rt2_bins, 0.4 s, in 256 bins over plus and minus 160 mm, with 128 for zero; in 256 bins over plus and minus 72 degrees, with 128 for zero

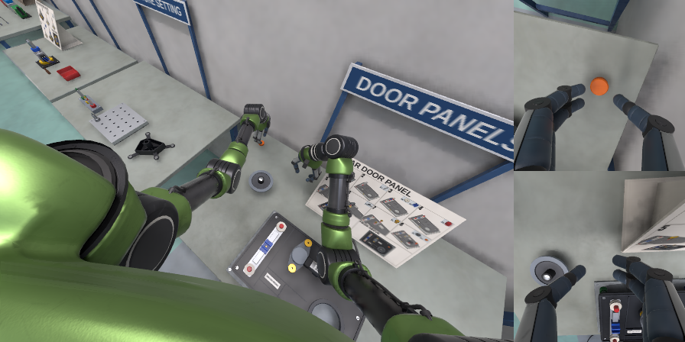R 536 -9 172, 0 0 -100, -26 -97 0, 38, tips 0 -28 146, 12 27 147, -12 27 146. L 753 256 61, 0 0 -100, 98 -21 0, 40, tips 0 29 146, 12 -28 147, -12 -29 147. Base. Camera 99 26 828, 49 19 -85, 37 -93 0

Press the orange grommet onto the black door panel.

0 128 128 128 128 128 128 178 128 128 128 128 128 128 128 128 128 129 129 107 128 128 128 174 128 128 128 128 128 128 128 128 128 128 128 128
